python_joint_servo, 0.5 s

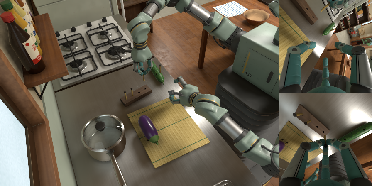R joints -38 137 38 90 -84 97 -13, 495 -346 1044, 0 0 -100, -98 -19 0, 3, tips 0 -10 147, 8 5 147, -8 4 147. L joints 82 18 -72 101 -86 56 -42, 426 -167 1024, -18 -87 -47, -10 -46 88, 58, tips 0 37 147, 32 -19 147, -32 -18 147. Torso joints 278. Base. Camera 898 358 1770, -32 -60 -73, -83 55 -9
right.servo_j([-0.666, 2.392, 0.671, 1.575, -1.465, 1.690, -0.221])
right.gripper.move(0.003)
right.move_thumb(0.000, -0.010, 0.147)
right.move_index(0.008, 0.005, 0.147)
right.move_middle(-0.008, 0.004, 0.147)
left.servo_j([1.431, 0.307, -1.265, 1.764, -1.499, 0.981, -0.726])
left.gripper.move(0.058)
left.move_thumb(0.000, 0.037, 0.147)
left.move_index(0.032, -0.019, 0.147)
left.move_middle(-0.032, -0.018, 0.147)
torso.move(0.278)
base.move(0.000, 0.000, 0.000)

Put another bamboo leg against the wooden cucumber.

right.servo_j([-0.456, 2.249, 0.567, 1.836, -1.515, 1.708, 0.246])
right.gripper.move(0.000)
right.move_thumb(0.000, -0.005, 0.145)
right.move_index(0.003, 0.002, 0.145)
right.move_middle(-0.003, 0.001, 0.144)
left.servo_j([1.431, 0.307, -1.266, 1.765, -1.500, 0.980, -0.724])
left.move_thumb(0.000, 0.037, 0.146)
left.move_index(0.032, -0.019, 0.146)
left.move_middle(-0.032, -0.018, 0.146)
